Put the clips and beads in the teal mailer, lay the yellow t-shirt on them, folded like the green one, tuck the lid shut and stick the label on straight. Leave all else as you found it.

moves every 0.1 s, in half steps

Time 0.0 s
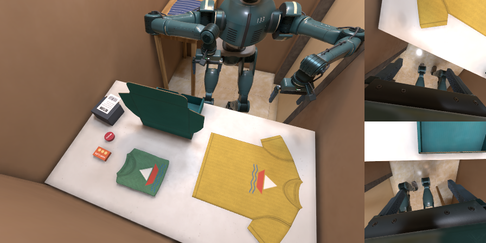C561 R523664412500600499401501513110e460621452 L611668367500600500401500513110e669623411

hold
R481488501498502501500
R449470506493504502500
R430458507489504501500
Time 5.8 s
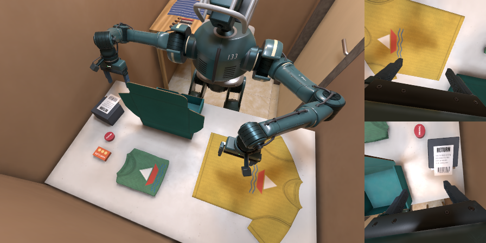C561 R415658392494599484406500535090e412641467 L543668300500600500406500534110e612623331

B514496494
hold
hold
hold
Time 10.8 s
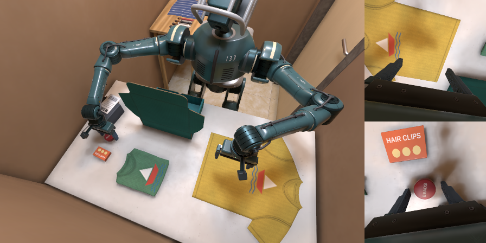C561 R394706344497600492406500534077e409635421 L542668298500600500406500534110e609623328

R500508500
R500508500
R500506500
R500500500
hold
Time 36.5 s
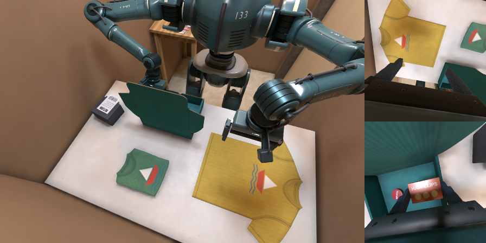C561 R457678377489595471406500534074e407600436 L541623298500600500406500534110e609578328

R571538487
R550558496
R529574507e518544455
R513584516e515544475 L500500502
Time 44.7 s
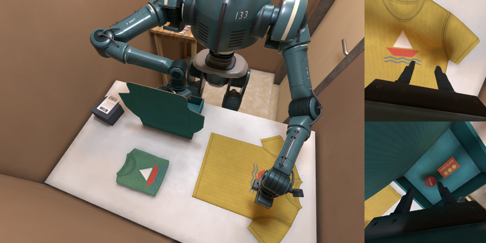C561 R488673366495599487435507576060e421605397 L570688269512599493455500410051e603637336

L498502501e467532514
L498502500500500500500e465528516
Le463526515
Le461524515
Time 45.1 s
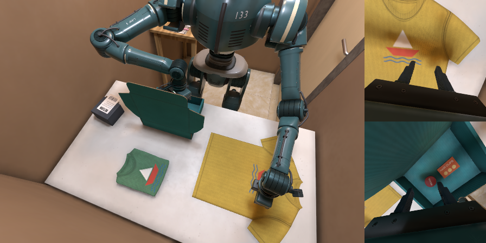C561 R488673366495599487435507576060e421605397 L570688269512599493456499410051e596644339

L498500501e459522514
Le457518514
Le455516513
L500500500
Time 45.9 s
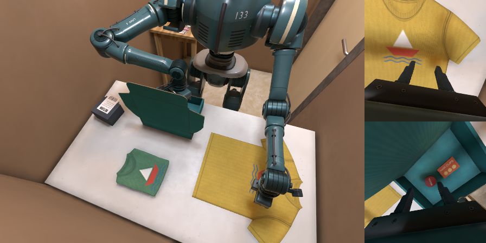C561 R488673366495599487435507576060e421605396 L570688269512599493456499410051e585649343

B494504503
B483511508
B470519514
B461525519
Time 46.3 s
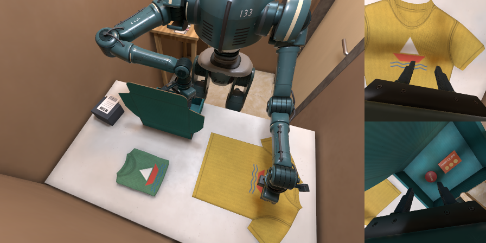C561 R496673369496599487434507575060e428605399 L580688274513599494458500409051e594648349

B456528522
B454529523
B457527521
B465523517
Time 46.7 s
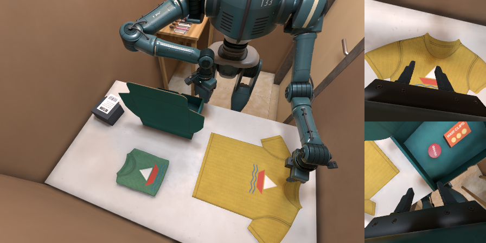C561 R519673381496599486429507570060e449605405 L609688292513599494464499407051e618649367

B476516512
B488507506
L496502499
hold
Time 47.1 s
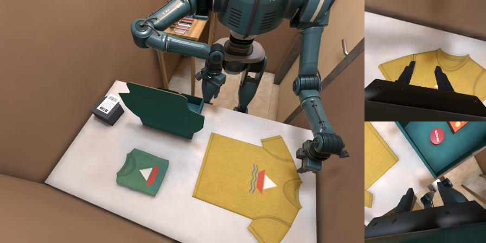C561 R527673385496599486427507568060e456605408 L619688298513599495466499406051e626649374

hold
L502500500502500500500
hold
hold
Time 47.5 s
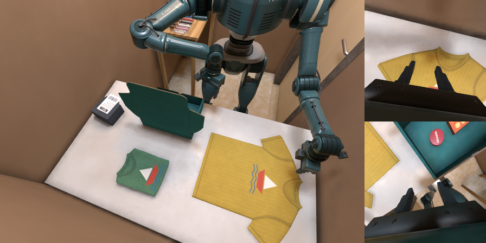C561 R526673385497599486427507568060e455605408 L618688298513599495466500406051e625648373

R504502485500512500500
R509504471501526502500 L500502500
R512504468501530502500
R512504468501528502497 L500504500
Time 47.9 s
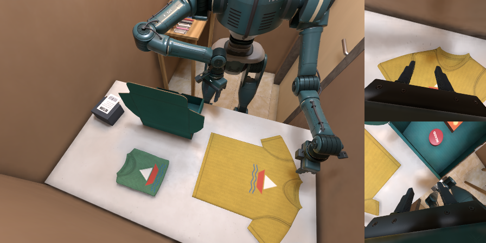C561 R527673381494599487436506577060e459606404 L618688298513599495466500406051e625648373

R510506469501528502500
R510506468501530502500 L500502500
R513504466501530502500
R513504466502530500500 L500502500
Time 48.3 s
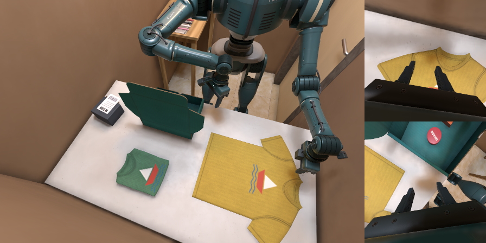C561 R530674374490599491455504589057e465607399 L618689298513599495466500406051e625648373

R513506466500530502500 L500504500
R510506468500530502500
R512504470501528502497
R512504470501528502500 L500502500
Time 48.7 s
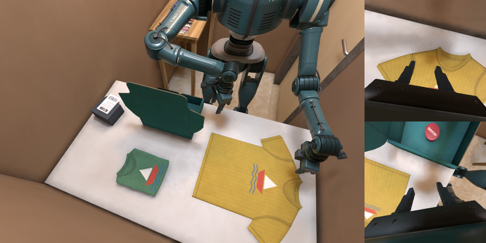C561 R533676366487599495479502598054e471609395 L618689298513599495466500406051e625649373

R512504470501528502500
R510504468501530502500 L502502500
R513504466500530502500 L502502500
R513506466500530502500 L500504500
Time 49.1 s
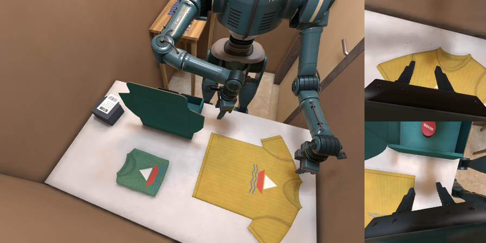C561 R535677359484599499501501600054e477611392 L618690298513599495466500406051e625649373

R512506468501530502497
R512506468502530500500 L500502500
R510508468500528500500 L500502500
R507512467500526502500 L500504500
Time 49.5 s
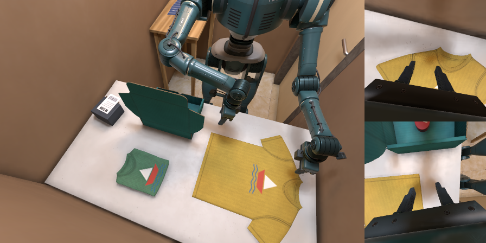C561 R538678351484599504524500597051e484612389 L618690298513599495466500406051e625649373

R499524456501520502500 L500508500
R492538444500512500500 L500512500
R485550438500506500500 L500516500
R479556437 L500516500
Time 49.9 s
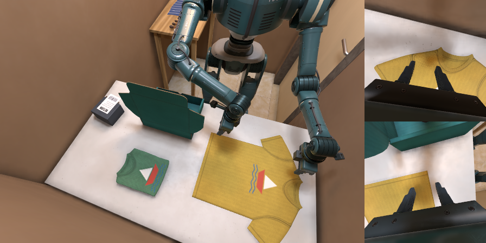C561 R536686340484598507534499594051e492616387 L618693298513599496466500406051e625649374

R479556439 L500516500
R481550446 L500514500
R488530466 L500508500
L500502500
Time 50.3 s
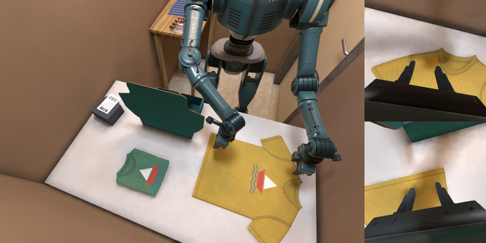C561 R533696329484598507535499594051e502621386 L618696298513599496466500406051e625649374

R499500498
hold
hold
hold
R497518495499500498500 L497518497501500504500
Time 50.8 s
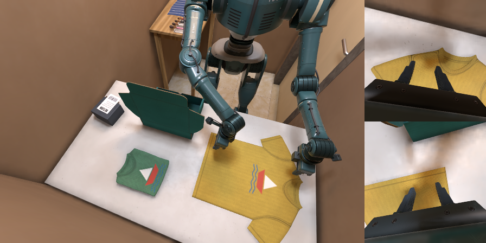C561 R533696329484598506534500594051e502621386 L618696298513599495466500406051e625650374

R494536492497500495500 L494536492503500511500
R494544490498500493500 L490542491505500514500
R496538491497500495500 L492538492505500512500
R499524496 L495524495502500507500
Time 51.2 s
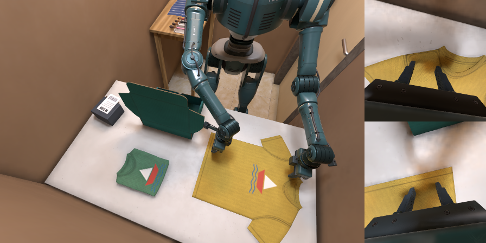C561 R531704327488599505534500594051e504625387 L617704296505600499466500406051e623647372

R499508498499498498500
hold
R500500500500500500500
R500500500
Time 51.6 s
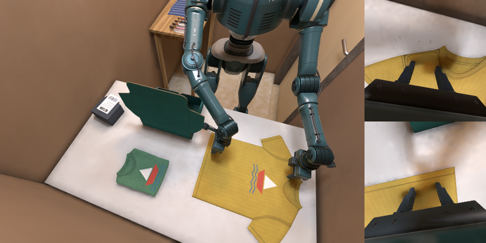C561 R531705327488599504534500594051e504625387 L616705296503600499466500406051e623646371

hold
hold
L500502500
R500504500 L500504500
R500506500 L500506500
